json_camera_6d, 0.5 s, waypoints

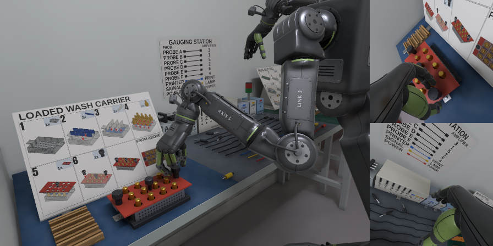R 308 -295 1031, 6 96 28, -39 -24 89, 96, tips 15 -12 123, 21 106 124, 4 106 125, -13 107 122, -28 104 102. L -28 128 684, 20 91 37, 82 -36 44, 35, tips 15 -22 124, 24 -72 125, 6 -72 125, -10 -40 66, -22 -39 59. Base. Camera 394, -6 -96 -29
{"right": {"position": [0.308, -0.295, 1.031], "rotation": [-0.920, 0.167, -0.356, -0.388, -0.239, 0.890], "gripper": 0.096, "thumb": [0.015, -0.012, 0.123], "index": [0.021, 0.106, 0.124], "middle": [0.004, 0.106, 0.125], "ring": [-0.013, 0.107, 0.122], "little": [-0.028, 0.104, 0.102]}, "left": {"position": [-0.028, 0.128, 0.684], "rotation": [-0.537, -0.218, 0.815, 0.820, -0.362, 0.444], "gripper": 0.035, "thumb": [0.015, -0.022, 0.124], "index": [0.024, -0.072, 0.125], "middle": [0.006, -0.072, 0.125], "ring": [-0.010, -0.040, 0.066], "little": [-0.022, -0.039, 0.059]}, "base": [0.000, 0.000, 0.000]}

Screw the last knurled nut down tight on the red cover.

{"right": {"position": [0.308, -0.295, 1.030], "rotation": [-0.920, 0.165, -0.356, -0.388, -0.241, 0.890], "gripper": 0.096, "thumb": [0.015, -0.012, 0.123], "index": [0.021, 0.106, 0.124], "middle": [0.004, 0.106, 0.125], "ring": [-0.013, 0.107, 0.122], "little": [-0.028, 0.104, 0.102]}, "left": {"position": [-0.028, 0.129, 0.683], "rotation": [-0.512, -0.211, 0.833, 0.830, -0.370, 0.417], "gripper": 0.024, "thumb": [0.015, -0.027, 0.124], "index": [0.024, -0.067, 0.125], "middle": [0.006, -0.067, 0.125], "ring": [-0.010, -0.041, 0.065], "little": [-0.021, -0.039, 0.059]}, "base": [0.000, 0.000, 0.000]}
